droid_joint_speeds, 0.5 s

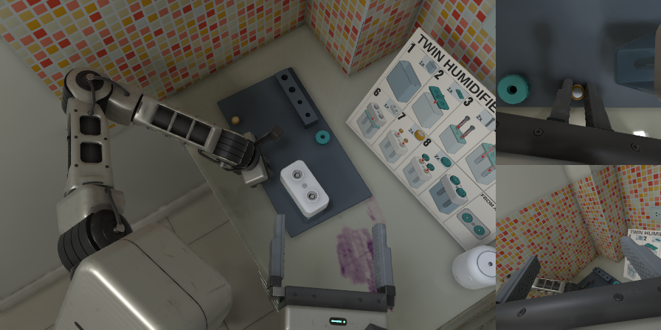R joints 80 12 -33 122 -118 71 41, 363 80 544, 40 91 -10, 89 -41 -17, 110. L joints 33 82 -61 119 -126 53 42, 383 352 27, 35 -3 -93, -8 -100 0, 18. Torso joints 471. Base. Camera 258 -7 1108, 8 34 -94, 93 -36 -5

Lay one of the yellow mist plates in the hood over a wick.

[0.00, 0.00, 0.00, 0.00, 0.00, 0.00, 0.00, 0.00, 0.13, 0.13, 0.13, 0.14, 0.25, 0.18, -0.08, 0.87, 0.000, 0.000, 0.000, 0.000]
